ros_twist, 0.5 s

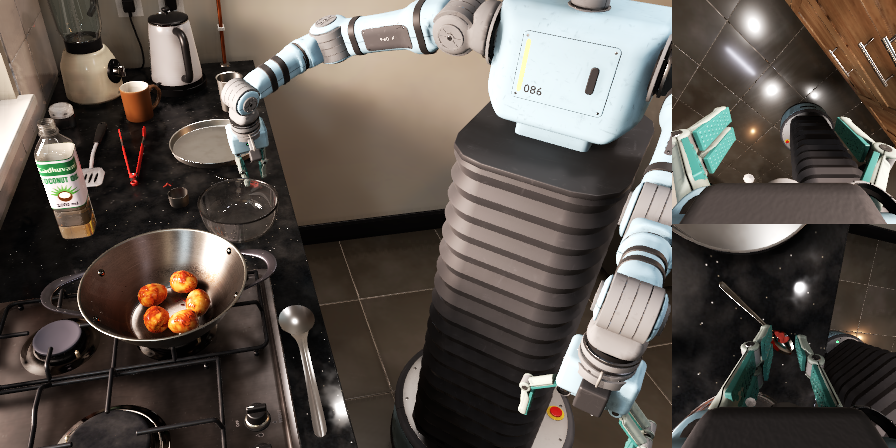R 204 -613 43, -23 -12 -96, -78 62 11, 30. L 552 211 117, 0 0 -100, 0 -100 0, 120. Camera 1098 182 793, -67 -42 -61, -54 84 1

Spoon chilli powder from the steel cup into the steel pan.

right_twist: {linear: {x: 0.010, y: -0.045, z: 0.001}, angular: {x: 0.29, y: -0.15, z: 0.63}}
right_gripper: {position: 0.030}
left_twist: {linear: {x: 0.000, y: 0.000, z: 0.000}, angular: {x: 0.00, y: 0.00, z: 0.00}}
left_gripper: {position: 0.120}
